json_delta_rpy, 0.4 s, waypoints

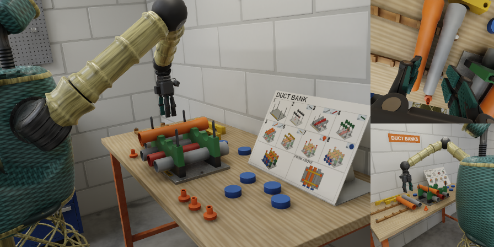R 691 43 162, -1 -1 -100, -21 -98 1, 53. Base. Camera -202 -1313 526, 57 78 -25, 79 -61 -10

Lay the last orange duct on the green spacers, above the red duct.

{"arm": {"position": {"x": 19.5, "y": 35.0, "z": -65.1}, "rotation": {"roll": 0.5, "pitch": -0.6, "yaw": 0.0}}, "base": {"forward": 0.2, "left": 0.0, "turn_left": 0.0}}
